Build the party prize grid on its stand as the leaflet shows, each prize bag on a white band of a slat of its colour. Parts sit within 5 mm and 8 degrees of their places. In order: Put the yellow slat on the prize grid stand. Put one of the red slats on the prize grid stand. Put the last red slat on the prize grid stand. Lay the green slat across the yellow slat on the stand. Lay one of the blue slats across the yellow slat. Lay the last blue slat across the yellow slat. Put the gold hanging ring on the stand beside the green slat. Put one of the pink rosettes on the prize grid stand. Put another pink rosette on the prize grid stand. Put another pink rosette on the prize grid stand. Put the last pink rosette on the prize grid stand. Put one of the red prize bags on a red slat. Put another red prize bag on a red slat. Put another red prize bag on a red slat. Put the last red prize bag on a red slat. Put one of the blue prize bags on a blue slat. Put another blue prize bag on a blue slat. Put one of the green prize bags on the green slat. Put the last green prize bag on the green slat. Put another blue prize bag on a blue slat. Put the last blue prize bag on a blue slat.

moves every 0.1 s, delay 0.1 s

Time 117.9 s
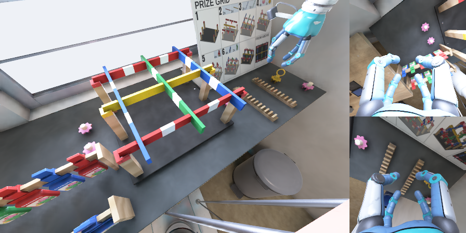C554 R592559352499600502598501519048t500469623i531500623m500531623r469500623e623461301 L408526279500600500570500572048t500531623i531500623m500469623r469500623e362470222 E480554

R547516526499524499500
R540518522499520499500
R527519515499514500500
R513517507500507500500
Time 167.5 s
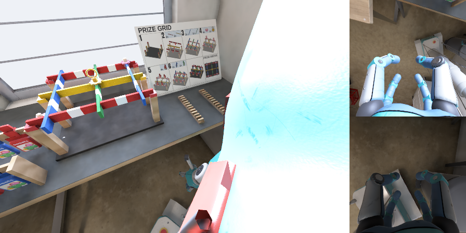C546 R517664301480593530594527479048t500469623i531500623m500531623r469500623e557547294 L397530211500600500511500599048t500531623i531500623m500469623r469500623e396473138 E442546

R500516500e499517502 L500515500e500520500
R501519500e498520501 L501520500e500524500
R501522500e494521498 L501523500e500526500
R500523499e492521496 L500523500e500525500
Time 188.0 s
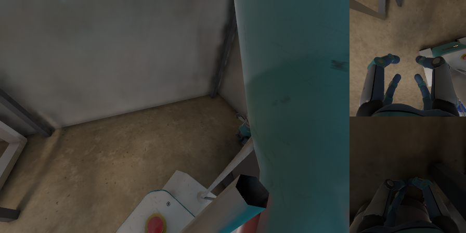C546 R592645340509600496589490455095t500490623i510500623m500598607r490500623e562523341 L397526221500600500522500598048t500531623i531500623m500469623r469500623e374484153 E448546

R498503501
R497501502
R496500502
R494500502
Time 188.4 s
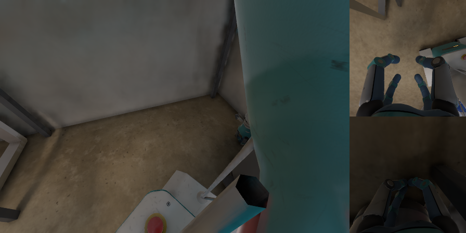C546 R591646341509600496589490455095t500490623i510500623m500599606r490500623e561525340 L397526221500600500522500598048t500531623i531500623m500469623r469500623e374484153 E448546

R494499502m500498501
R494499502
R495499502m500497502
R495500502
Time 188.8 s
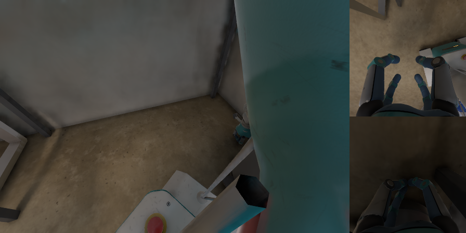C546 R588646342509599496589490455092t500490623i510500623m500595608r490500623e560524341 L397526221500600500522500598048t500531623i531500623m500469623r469500623e374484153 E448546

R495499502501500501500m500503498
R495499502501500502500m500503498
R496498502501500502500m500503498
R496498502501500502500
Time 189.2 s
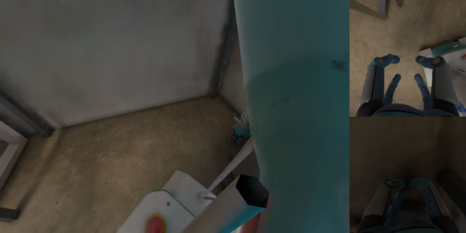C546 R586646343507600497589492455094t500490623i510500623m500598607r490500623e559524341 L397526221500600500522500598048t500531623i531500623m500469623r469500623e374484153 E448546

R495499502501500502500
R495499502
R495499502500500502500
R495499503501500502500m500500499
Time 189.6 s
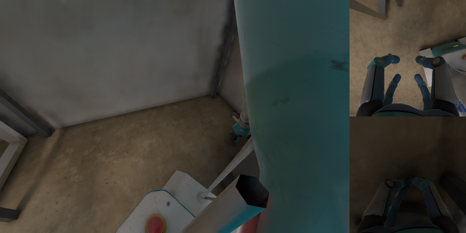C546 R584646344505600498589494455095t500490623i510500623m500599606r490500623e560524342 L397526221500600500522500598048t500531623i531500623m500469623r469500623e374484153 E448546

R495499502
R495498502500500501500m500500499
R495498502500500502500m500501499
R495499502
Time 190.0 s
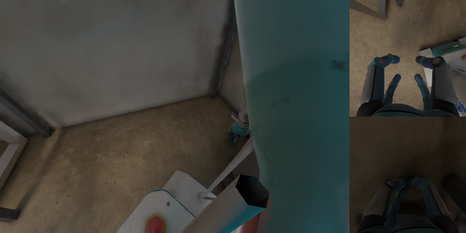C546 R582646345503600498589497455092t500490623i510500623m500595608r490500623e559523342 L397526221500600500522500598048t500531623i531500623m500469623r469500623e374484153 E448546

R495499502501500501500
R494499502
R495499502501500501500
R494499503
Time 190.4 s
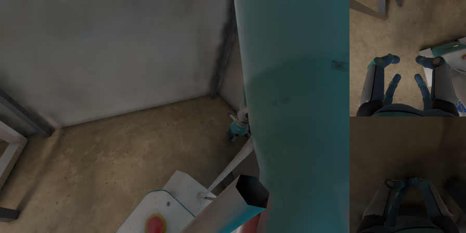C546 R580646346501600499589498455093t500490623i510500623m500597607r490500623e559523343 L397526221500600500522500598048t500531623i531500623m500469623r469500623e374484153 E448546

R495498503500500501500
R495498502500500501500
R496499501
R495499502
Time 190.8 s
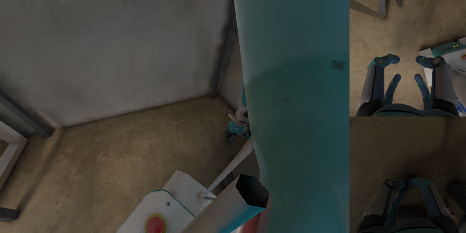C546 R578646347500600500589500455093t500490623i510500623m500597607r490500623e558523343 L397526221500600500522500598048t500531623i531500623m500469623r469500623e374484153 E448546

R495499502
R495499502
R495499502
R495499502
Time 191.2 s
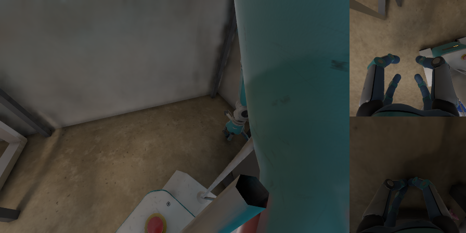C546 R575646348500600500589500455093t500490623i510500623m500597607r490500623e557522344 L397526221500600500522500598048t500531623i531500623m500469623r469500623e374484153 E448546

R495499502
R495499502
R495498502
R495498502
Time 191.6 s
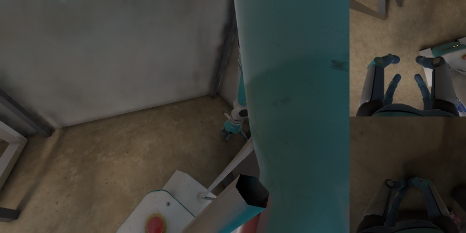C546 R573646349500600500589500455093t500490623i510500623m500597607r490500623e556522345 L397526221500600500522500598048t500531623i531500623m500469623r469500623e374484153 E448546

R495499502
R497499501
hold
hold
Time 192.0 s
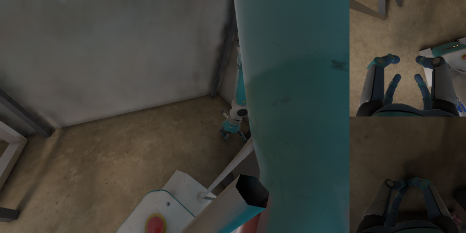C546 R572646349500600500589500455093t500490623i510500623m500597607r490500623e555522345 L397526221500600500522500598048t500531623i531500623m500469623r469500623e374484153 E448546

R500499500
R500500500
R500502500
R500502500500500501500
R500502500
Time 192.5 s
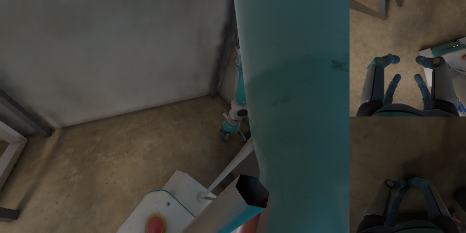C546 R572647349500600500589500455093t500490623i510500623m500597607r490500623e555523345 L397526221500600500522500598048t500531623i531500623m500469623r469500623e374484153 E448546

R500501500
R500501500
R500502500
R500499500
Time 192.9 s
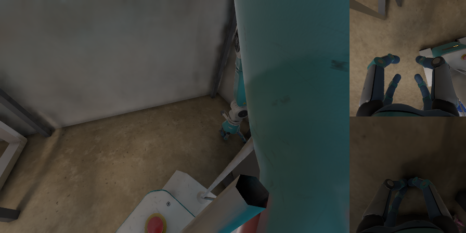C546 R572648350499600500589500455093t500490623i510500623m500597607r490500623e554524343 L397526221500600500522500598048t500531623i531500623m500469623r469500623e374484153 E448546

Rr499500500
hold
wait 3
R500498499
R503493498500499499500i500500501
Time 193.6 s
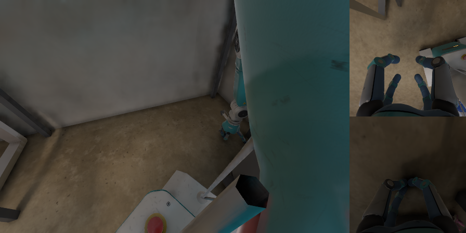C546 R572648350499600500589500455093t500490623i510500623m500597607r490500623e554524343 L397526221500600500522500598048t500531623i531500623m500469623r469500623e374484153 E448546

R507489497500498498500
R511490495499498498500
R514494492499497497500i500500499
R517495492499497497500i500500499
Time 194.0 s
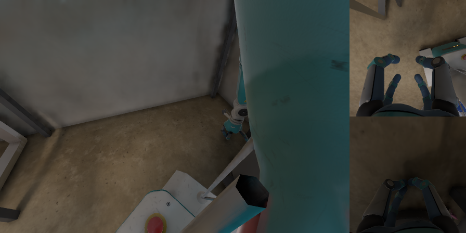C546 R575645348502600499590498457093t500490623i510500624m500597607r490500623e557521346 L397526221500600500522500598048t500531623i531500623m500469623r469500623e374484153 E448546

R517495492499497497500
R517495493499497497500
R517497492499498497500
R516498493499498497500
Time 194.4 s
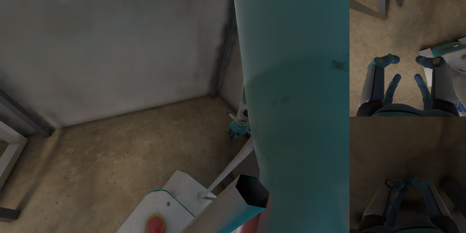C546 R582644345506600498592493461093t500490623i510500623m500597607r490500623e560520345 L397526221500600500522500598048t500531623i531500623m500469623r469500623e374484153 E448546

R513499494
R512500495499500499500
R512501495
R512500496500500499500
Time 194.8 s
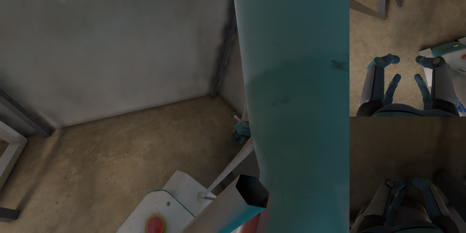C546 R588644342510599496592490463093t500490623i510500623m500597607r490500623e562521343 L397526221500600500522500598048t500531623i531500623m500469623r469500623e374484153 E448546

R510500496
R506500498
hold
hold
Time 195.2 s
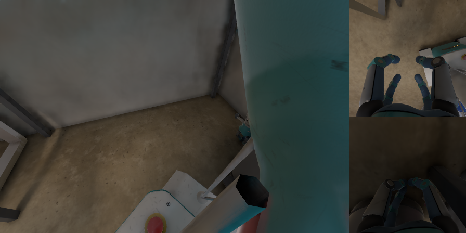C546 R592644341510599496592489463093t500490623i510500623m500597607r490500623e563522341 L397526221500600500522500598048t500531623i531500623m500469623r469500623e374484153 E448546

hold
R501499499
R503500499
R504501498
R504501498
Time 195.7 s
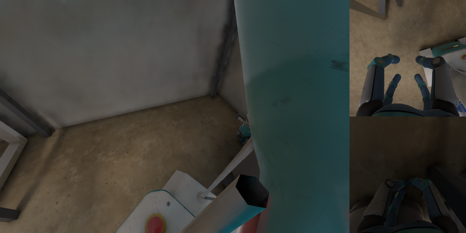C546 R593645340510599496592489463093t500490623i510500623m500597607r490500623e564523341 L397526221500600500522500598048t500531623i531500623m500469623r469500623e374484153 E448546

R503503499
R502504500
R500504500
R498502501
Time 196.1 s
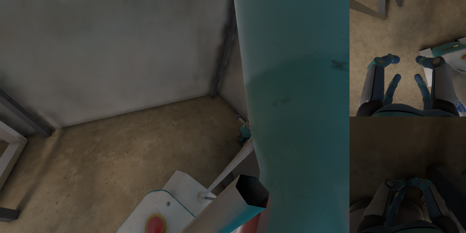C546 R594647340510599496592489463093t500490623i510500623m500597607r490500623e563525339 L397526221500600500522500598048t500531623i531500623m500469623r469500623e374484153 E448546

R495501501
R494500502
R494499502
R494499502
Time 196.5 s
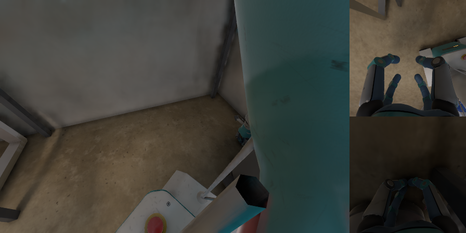C546 R592648341510599496592489463094t500490623i510500623m500597607r490500623e562526338 L397526221500600500522500598048t500531623i531500623m500469623r469500623e374484153 E448546

R495499502
R495499502
R495498502
R495498501500500501500
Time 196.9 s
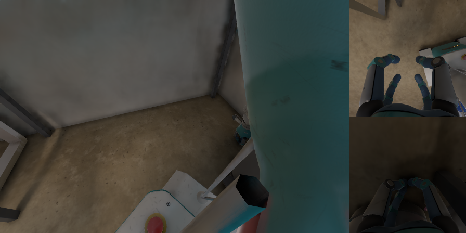C546 R590648342510599496592489463094t500490623i510500623m500597607r490500623e561526339 L397526221500600500522500598048t500531623i531500623m500469623r469500623e374484153 E448546

R494499501
R494499502501500501500
R494499502501500501500
R496499502501500502500
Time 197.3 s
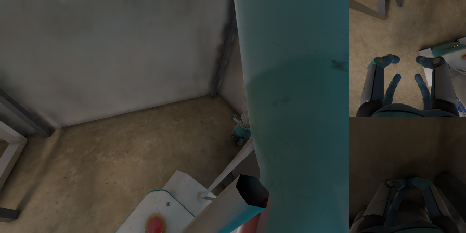C546 R588647342509600497592490463094t500490623i510500623m500597607r490500623e560525340 L397526221500600500522500598048t500531623i531500623m500469623r469500623e374484153 E448546

R494499502
R494499501501500502500m500501499
R494499501501500503500m500502498
R494500501501500504500m500501499
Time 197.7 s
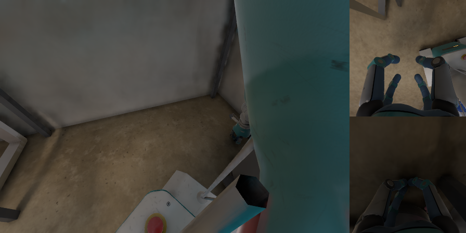C546 R586647343507600498592492463096t500490623i510500623m500599606r490500623e561524341 L397526221500600500522500598048t500531623i531500623m500469623r469500623e374484153 E448546

R494500502501500505500m500500501
R494500502502501505500m500498502
R496498501502500504500
R495498501501500503500m500502497
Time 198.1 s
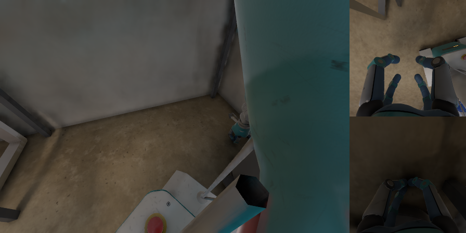C546 R583648344501600500593499462095t500490623i510500623m500598607r490500623e561524340 L397526221500600500522500598048t500531623i531500623m500469623r469500623e374484153 E448546

R495499502501500502500m500503497
R495499503
R495499502501500501500m500503497
R495498502m500503497
